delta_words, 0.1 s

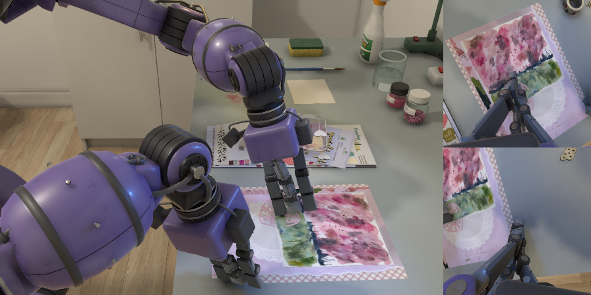R 19 573 469, 31 95 7, -44 21 -87, 0. L 122 568 619, 29 92 -25, -23 -18 -96, 0. Camera 1346, 0 58 81, 100 1 0

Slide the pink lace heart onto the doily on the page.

R left 1 down 10 near 1 tipnear 1 L left 26 down 8 near 25 tipaway 0 open 1
